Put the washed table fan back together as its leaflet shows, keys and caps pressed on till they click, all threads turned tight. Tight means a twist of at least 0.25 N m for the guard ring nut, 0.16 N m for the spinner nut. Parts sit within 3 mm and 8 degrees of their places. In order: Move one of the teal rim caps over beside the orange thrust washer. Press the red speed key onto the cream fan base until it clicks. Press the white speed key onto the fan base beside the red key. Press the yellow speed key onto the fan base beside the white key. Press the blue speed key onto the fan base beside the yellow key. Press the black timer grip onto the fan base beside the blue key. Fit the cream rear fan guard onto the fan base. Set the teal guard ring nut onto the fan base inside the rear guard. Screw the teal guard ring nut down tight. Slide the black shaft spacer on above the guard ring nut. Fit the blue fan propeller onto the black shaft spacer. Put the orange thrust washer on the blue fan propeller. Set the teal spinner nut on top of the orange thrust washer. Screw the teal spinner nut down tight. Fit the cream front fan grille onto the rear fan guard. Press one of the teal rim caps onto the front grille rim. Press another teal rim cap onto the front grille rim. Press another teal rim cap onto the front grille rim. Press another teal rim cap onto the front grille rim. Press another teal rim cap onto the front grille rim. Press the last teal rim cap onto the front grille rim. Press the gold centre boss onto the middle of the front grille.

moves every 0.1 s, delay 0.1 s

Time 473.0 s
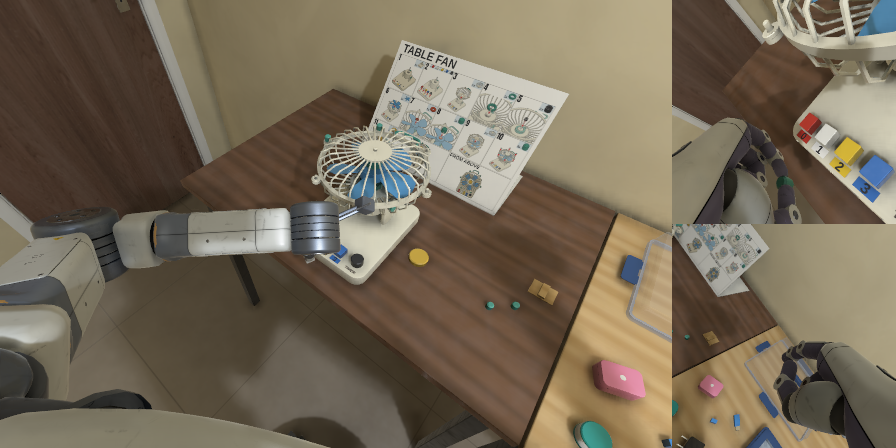C550 R627553250500600500530500595000t533578594i529610621m505541564r490538559l478537554e627563170 L485638345500600500551500414002t518466606i519443609m507455563r490459557l479459552e416595316 E517550

L502444507500507500500e498464518
L504446514500507500500e499453521
L506454525499508501500r500498499e500448520
L509466537499507501500e503449517
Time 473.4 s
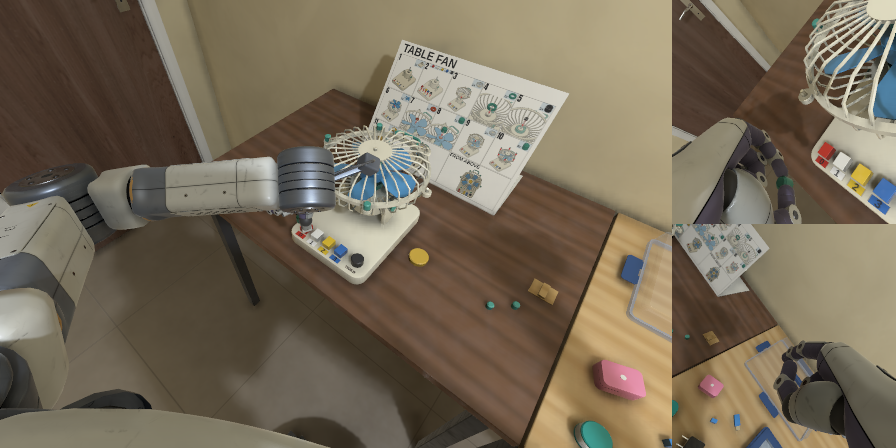C550 R627553250501600500530500595000t533578594i529610621m505541564r490538559l478537554e627563170 L487617349500600501543500410002t518466606i519443609m507455563r490458556l478458551e415582323 E517550

L511479547499506500500e506464512
L513490550500505500500e511481509
L512500544500505500500e510494506
L509507533501504500500
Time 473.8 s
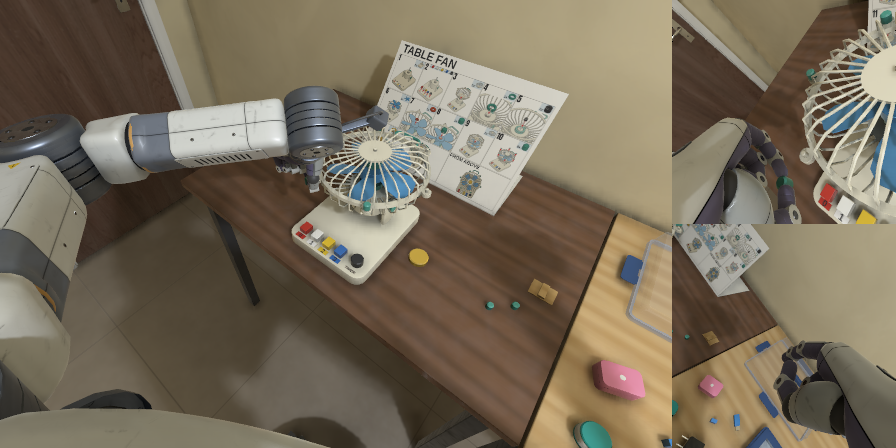C550 R627553250501600500530500595000t533578594i529610621m505541564r490538559l478537554e627563170 L491610367499600499535500406002t518466606i519443609m507455563r490457556l478458551e419568329 E517550

L505508519
L502505508
hold
hold
